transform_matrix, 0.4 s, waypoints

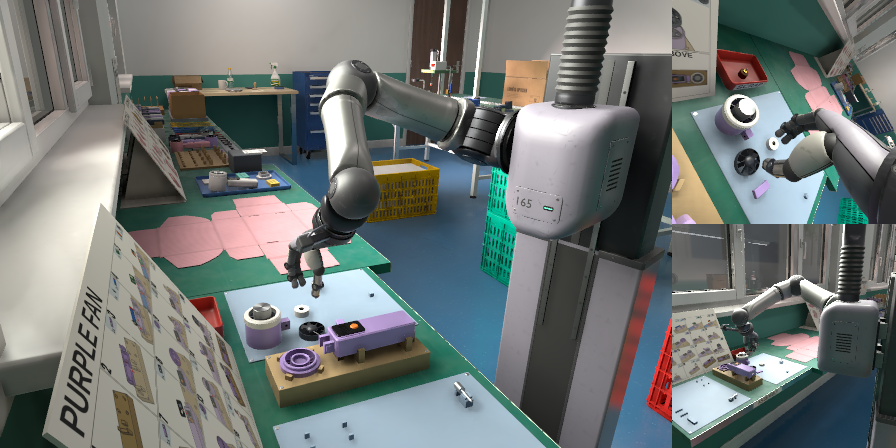R 486 -176 92, 0 0 -100, 0 -100 0, 32, tips 12 17 104, 20 61 105, 5 62 105, -8 34 55. Base. Camera 878 379 448, -59 -73 -35, -78 63 1
matrix: 1.000 0.003 0.004 0.486 0.003 -1.000 0.001 -0.176 0.004 -0.001 -1.000 0.092; gripper: 0.032; thumb: 0.012 0.017 0.104; index: 0.020 0.061 0.105; middle: 0.005 0.062 0.105; ring: -0.008 0.034 0.055
base: 0.000 0.000 0.000

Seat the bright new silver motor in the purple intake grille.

matrix: 0.934 0.358 -0.001 0.390 0.358 -0.934 -0.002 -0.284 -0.002 0.001 -1.000 0.082; index: 0.021 0.061 0.105; ring: -0.008 0.034 0.056
